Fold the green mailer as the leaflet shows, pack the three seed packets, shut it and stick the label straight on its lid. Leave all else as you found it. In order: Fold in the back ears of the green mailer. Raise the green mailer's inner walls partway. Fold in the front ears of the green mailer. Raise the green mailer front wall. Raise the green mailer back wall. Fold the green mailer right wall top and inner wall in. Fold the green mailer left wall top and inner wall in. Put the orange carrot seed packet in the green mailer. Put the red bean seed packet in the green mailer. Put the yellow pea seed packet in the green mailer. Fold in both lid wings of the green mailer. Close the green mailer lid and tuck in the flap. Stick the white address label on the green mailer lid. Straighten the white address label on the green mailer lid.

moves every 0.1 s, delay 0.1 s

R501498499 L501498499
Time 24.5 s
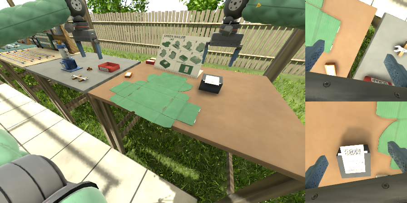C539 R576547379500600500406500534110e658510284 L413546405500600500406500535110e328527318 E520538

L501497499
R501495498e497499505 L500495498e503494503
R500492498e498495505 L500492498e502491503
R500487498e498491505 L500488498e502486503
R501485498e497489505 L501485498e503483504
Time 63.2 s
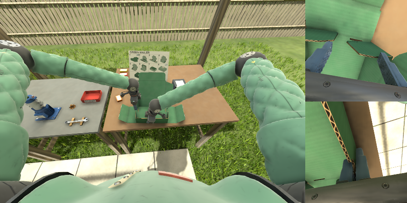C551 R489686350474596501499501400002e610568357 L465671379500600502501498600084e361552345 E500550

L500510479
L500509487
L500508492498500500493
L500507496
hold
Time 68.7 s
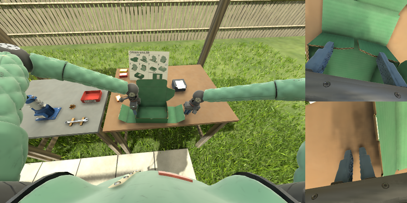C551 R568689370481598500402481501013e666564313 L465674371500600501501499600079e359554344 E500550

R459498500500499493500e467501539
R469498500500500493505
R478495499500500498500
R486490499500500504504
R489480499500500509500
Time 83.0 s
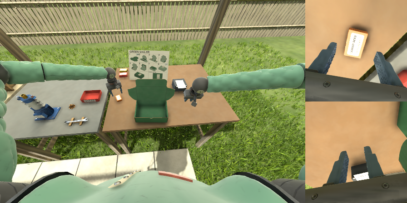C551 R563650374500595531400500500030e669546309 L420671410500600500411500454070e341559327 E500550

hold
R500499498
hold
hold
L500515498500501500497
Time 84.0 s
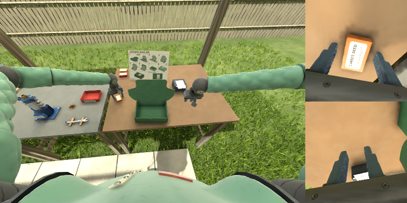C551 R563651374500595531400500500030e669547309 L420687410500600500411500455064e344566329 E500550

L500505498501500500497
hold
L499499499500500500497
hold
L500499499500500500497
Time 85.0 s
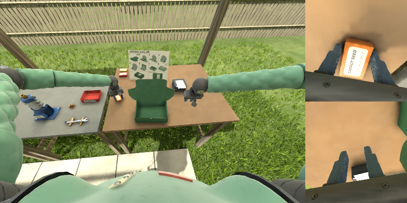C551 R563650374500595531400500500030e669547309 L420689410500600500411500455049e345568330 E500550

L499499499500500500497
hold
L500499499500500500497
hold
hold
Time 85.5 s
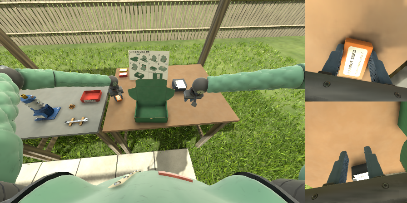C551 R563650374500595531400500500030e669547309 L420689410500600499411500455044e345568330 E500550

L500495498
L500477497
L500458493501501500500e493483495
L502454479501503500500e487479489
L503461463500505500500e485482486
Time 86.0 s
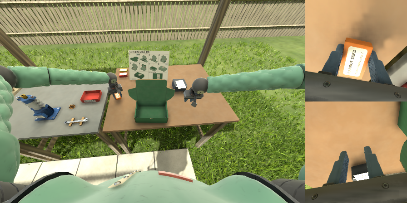C551 R563651373500595531400500500030e669548308 L420680408500600500410500456044e342565327 E500550

L505469455499506500500e484488484
L507469454500507500500e485489484
L510471454500507500500e487488486
Re495501506 L514473454499506500500
L521477456499506500500
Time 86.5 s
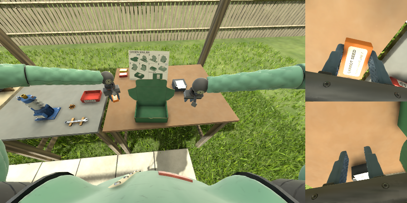C551 R563650374500595531400500500030e669546309 L423663386500600501406500466044e332554317 E500550

L529480459499507500500
L539489464499507500500
L546493472500506500500
L550499478500506500500
L552503482500507500500e534506537
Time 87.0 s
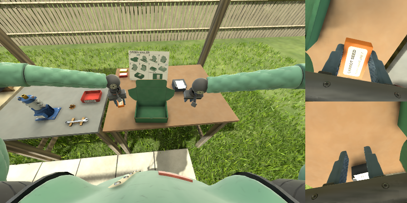C551 R563651374500595531400500500030e669547310 L441657369500600500403500477044e334553320 E500550

L553505485500507500500e539508539
L553506486500507500500e542508539
L553507487499506499500e543510537
L551507488500506499500e544512534
L552507489500507499500e547513533
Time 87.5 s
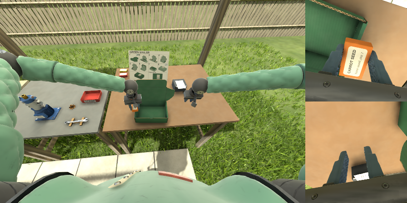C551 R563651374500595531400500500030e668546309 L468660362500600500401500489044e352556337 E500550

L552507489500507500500e549512532
L551509489500506500500e550516529
L548508490500506500500e547515525
L531505492e532510516
L510500497
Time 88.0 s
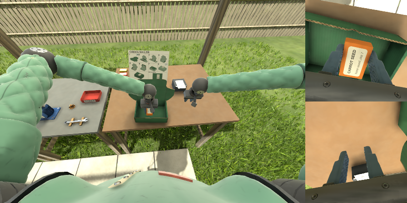C551 R563651374500595531400500500030e668547309 L494665356499600499400499500044e375562352 E500550

hold
hold
hold
hold
L500498499
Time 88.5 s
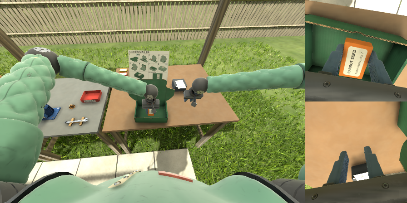C551 R563651374500595531400500500030e668546309 L495665356500600500400500500044e378562353 E500550

L499498499
hold
hold
hold
L499520504
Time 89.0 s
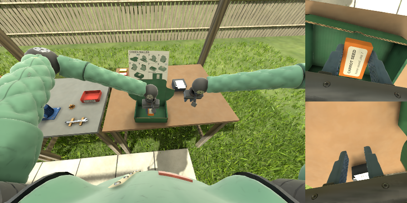C551 R563651374500595531400500500030e668547309 L494665356500600500400500500044e378562353 E500550

L500542509501501499500e511527502
L500553508e514533502
L500546505e512529501
L499532501
L498518499
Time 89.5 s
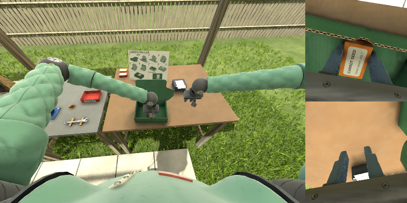C551 R563651374500595531400500500030e668547309 L495686359500600500400500501044e381573353 E500550

L499507498
L499502498500500500511
hold
hold
hold
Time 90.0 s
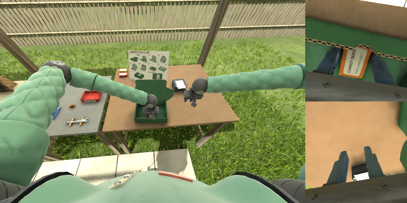C551 R563651374500595531400500500030e668547309 L495689360500600500400500501055e382577353 E500550

L500496499
L499484499
L499469498e498483502
L499455497e496474502
L499449495e494472501
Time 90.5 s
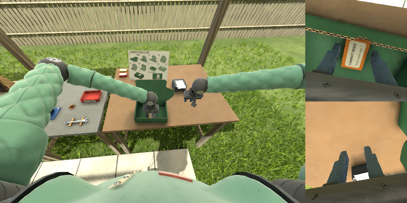C551 R563651373500595531400500500030e668547309 L495681359500600500400500501055e381573353 E500550

L495454493e490476498
L488463491e487481495
L477467487e476482489
L468464483e466480483
L463461480e462477479
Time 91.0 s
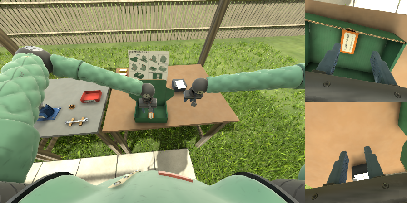C551 R562651374500595531400500500030e667547309 L488660355500600500400500501055e373560351 E500550

L462461480e462477476
L462461481e463476474
L465465482
L478477488
L491491495
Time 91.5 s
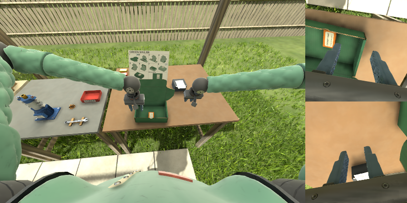C551 R563651374500595531400500500030e668547309 L471641346501600500400501501055e353547338 E500550

hold
hold
hold
hold
hold
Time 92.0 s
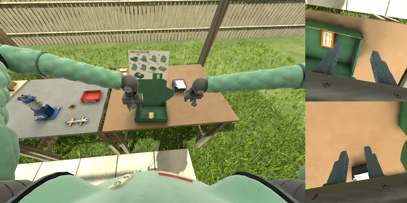C551 R563651374500595531400500500030e668547309 L470641346500600500400500501055e350546336 E500550

L499499497
hold
hold
hold
B500502499
B501507496
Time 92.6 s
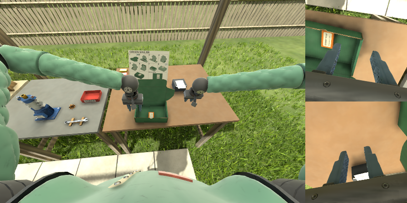C551 R563651374500595531400500500030e668547309 L470641346500600500400500501055e351546336 E500550

B502514491
B503521486
B503529481
B504536476
B506543472
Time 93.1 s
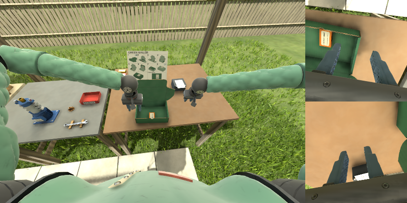C551 R562651374500595531400500500030e666546310 L469641346500600500400500501055e349546336 E500550

B507548469
B508553465
B508557462
B509561460
B509564458
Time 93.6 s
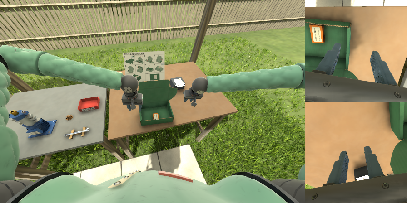C551 R563651374500595531400500500030e668547310 L470641346500600500400500501055e350546336 E500550

B510566457
B510567456
B510567456
B510565457
L501498499 B510565457
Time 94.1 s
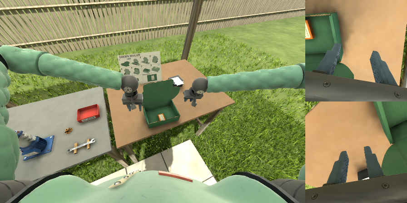C551 R563651374500595531400500500030e669547310 L470641346500600500400500501055e351546336 E500550

B509562459
B508558462
B508554465
B507549468
B506544471
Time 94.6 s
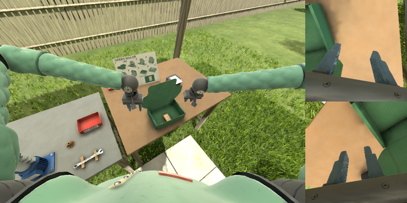C551 R563651374500595531400500500030e669547309 L470640346500600500400500501055e351546336 E500550

B505536477
B504530481
B503522485
B502514490
B501507495
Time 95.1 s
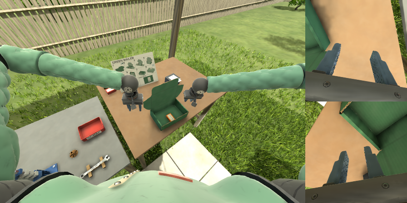C551 R563651374500595531400500500030e669547309 L470641346500600500400500501055e352546336 E500550

hold
hold
hold
hold
hold
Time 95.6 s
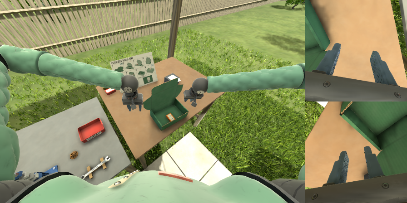C551 R563651374500595531400500500030e668547309 L470640346500600500400500501055e350546336 E500550

R517498503 L483505514502504499503
R536498507 L469510530503509498505
R547498508e520499469 L461513537504511498500
R547498508e518501470 L462512537504512498500
R546498509e517511469 L462512537505511498500e480503480
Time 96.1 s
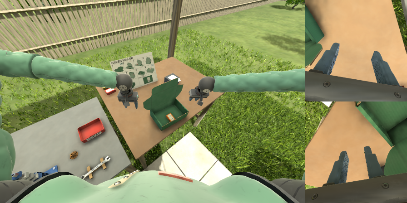C551 R575651376500595531400500500030e675547299 L460644355502600503401502511060e342547329 E500550

R546499510e515515471 L462513538505511498504
R548499511e512507475 L462512539504511498500
R543499509 L462513538504511499500
R526498505 L462512537504511499500
R509499501 L461514536504511498505
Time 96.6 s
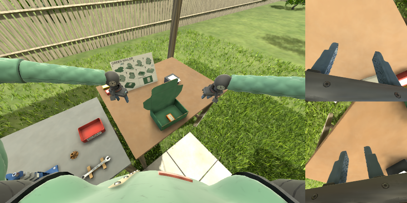C551 R599652382500595531400500500030e683551283 L441652376507599509405504531064e332549318 E500550

L461512538505511498500
L461513538505511498500
L463512536504511498500e498507499
R500499498 L463512537504511498504e499505500
L463511537505511498500
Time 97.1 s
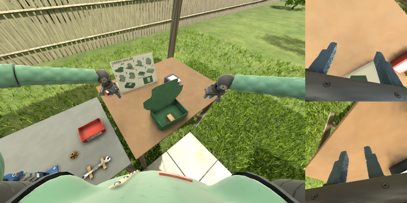C551 R602651383500595531400500500030e684551281 L422659396513598514413504550069e328553312 E500550

L463511537505511498500
L464511537505511498500
L462513537504511499505
L463512537504511499500e510513513
L464512536504511498500e511515514
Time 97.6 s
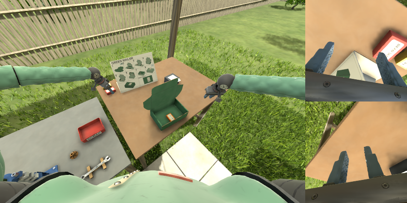C551 R602651382500595531400500500030e684551280 L403665416520596518425503566078e327557311 E500550

L463511538505511498500e512518514
L465511534505510498500e512519514
Re496497510 L477506521503506499500e511515513
L492502507502503500503e508510510
L500497500
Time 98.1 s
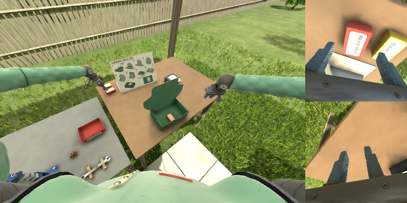C551 R602651382500595531400500500030e684551280 L387671432526595520437501578078e330563314 E500550

hold
hold
hold
hold
hold
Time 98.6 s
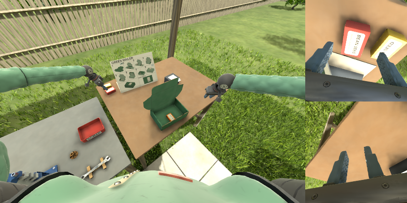C551 R602650382500595531400500500030e684550280 L386671433526594520438500579081e330563315 E500550

hold
R500498498 L501498499
R500497498
hold
hold
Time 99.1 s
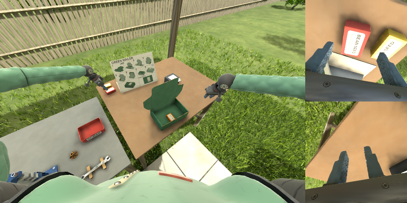C551 R602650382500595531400500500030e684550280 L387671433526594520438500579081e330563314 E500550

hold
L506514502500500500497
L512529505
L514537506
R500499499 L510532506500500501497e522520521
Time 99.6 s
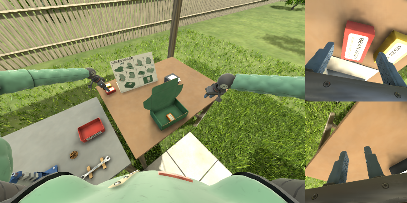C551 R602650382500595531400500500030e684550280 L390679435526594520438500579078e333566318 E500550

L507524504e519515518
L505514502500500500497e515512514
L501506500
L501500499500500500497
hold
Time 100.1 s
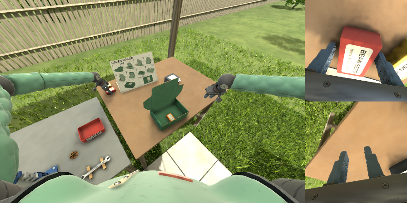C551 R602650382500595531400500500030e684550280 L393688436526595520438500579069e338572322 E500550

L500498499500500500497
hold
L499499499501500500497
hold
L500498498500500500497
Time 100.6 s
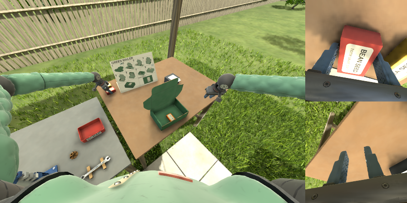C551 R602650382500595531400500500030e684550280 L393688436525595520438500579063e338572322 E500550

hold
L500498499500500500497
hold
L500499499500500500497
hold
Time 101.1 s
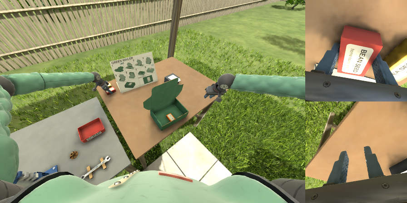C551 R602650382500595531400500500030e684550280 L393688436525595520438500579055e338572322 E500550

L500499499500500500497
hold
L499495498
L496478493500499500500
L495461485500498500500e487481488
L505460472500494500500e484476485
L521473460500490500500e487480487
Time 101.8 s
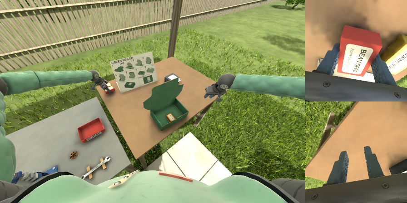C551 R602650382500595531400500500030e684550279 L392681434525595520437500578054e334568318 E500550

L531484455500487500500e490485489
L534488454500487500500
L536491454500487500500
L535494455499487499500
L537497455500486499500e500500500
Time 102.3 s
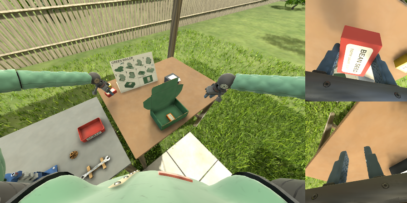C551 R602650382500595531400500500030e684550280 L406672413520595526422499563054e326558310 E500550

L537500455500486499500
L537502456500487500500
L537504456499487500500
L539504456499487500500e509513512
L539502457500487499500e513514515
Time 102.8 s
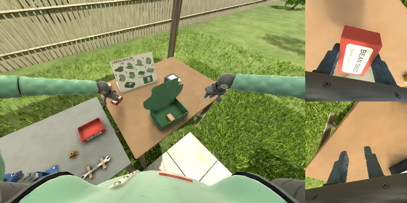C551 R602650382500595531400500500030e684550280 L425672390513595529410500543054e326561309 E500550

L538500456500487499500e514514516
L537498456500487500500
L537494456500486500500
L537491458500487500500
L537489458500487499500e523514524
